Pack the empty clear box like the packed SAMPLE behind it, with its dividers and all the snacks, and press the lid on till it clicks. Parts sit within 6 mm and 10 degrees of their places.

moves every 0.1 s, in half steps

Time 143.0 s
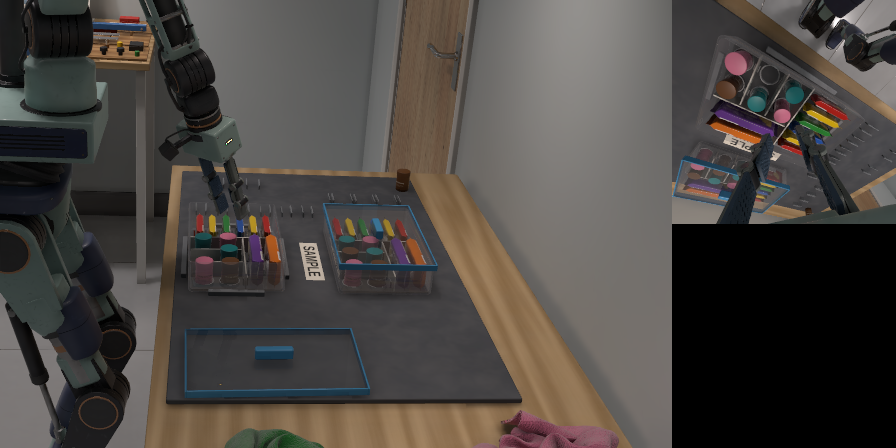C524 R464677656525594524421505561039e408533643

R572494583499512502500
R573498588499512502500
R571500587502512501500
R573500586502512501500
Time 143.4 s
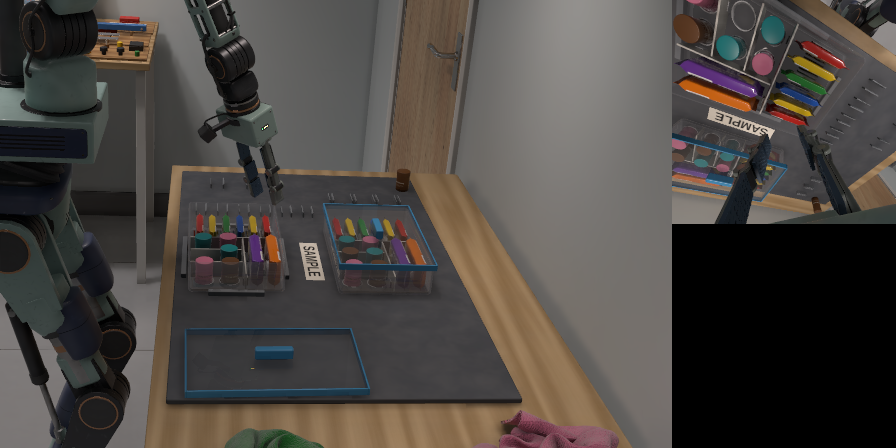C524 R481675677526594522428504569045e422532657

R571500585499512502500
R571500587499512502500
R571500587500512500500
R571500585500512500500
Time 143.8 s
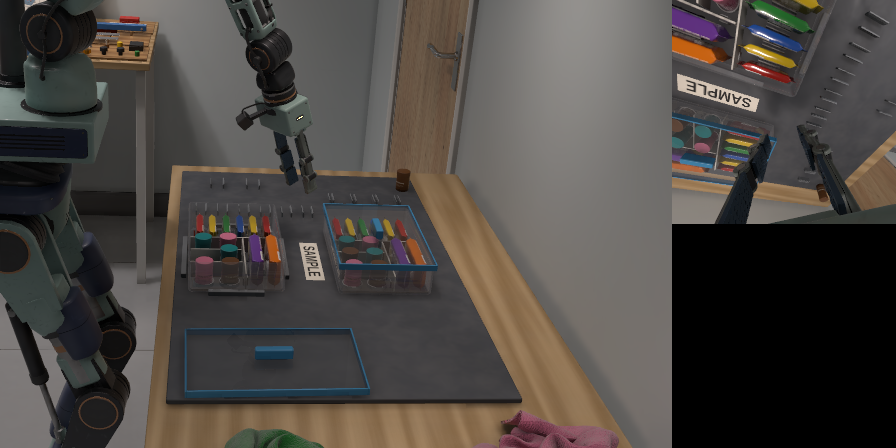C524 R497676696526595519434502575045e433535676

R569498585500512500500
R571498587500512500500
R569500585500512500500
R569500585500512500500
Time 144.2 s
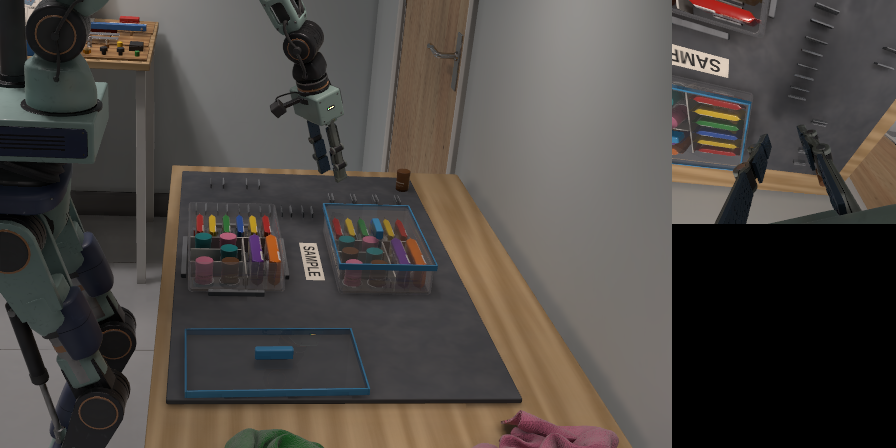C524 R513675714526595517442501581045e439541695

R573500588500512500500
R573500588500512500500
R571500587500512500500
R570500583500512500500
